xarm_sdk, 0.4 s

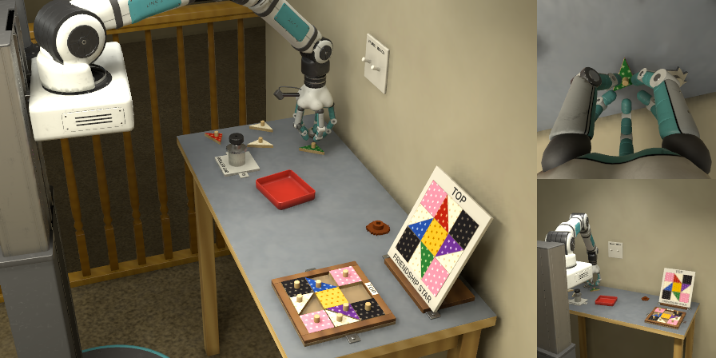R 672 274 56, 0 0 -100, 92 38 0, 35, tips 0 -25 146, 24 -8 147, 15 21 146, -15 20 147, -24 -8 146. Base. Camera 112 -1512 1060, 20 83 -53, 97 -24 0
arm.set_servo_cartesian([672.0, 274.3, 55.6, -179.8, 0.0, 112.4])
arm.set_gripper_position(187)
arm.move_thumb(0.0, -25.4, 146.5)
arm.move_index(24.0, -7.8, 146.8)
arm.move_middle(15.4, 20.7, 146.2)
arm.move_ring(-14.7, 20.1, 146.6)
arm.move_little(-23.8, -7.7, 146.4)
base.move(0.0, 0.0, 0.0)

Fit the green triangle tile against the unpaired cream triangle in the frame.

arm.set_servo_cartesian([672.2, 272.1, 55.6, -179.8, 0.0, 112.3])
arm.set_gripper_position(186)
arm.move_thumb(0.0, -25.5, 146.5)
arm.move_index(24.1, -7.7, 146.8)
arm.move_middle(15.9, 21.4, 146.7)
arm.move_ring(-14.7, 19.9, 146.8)
arm.move_little(-23.7, -7.6, 146.4)
base.move(0.0, 0.2, 0.0)
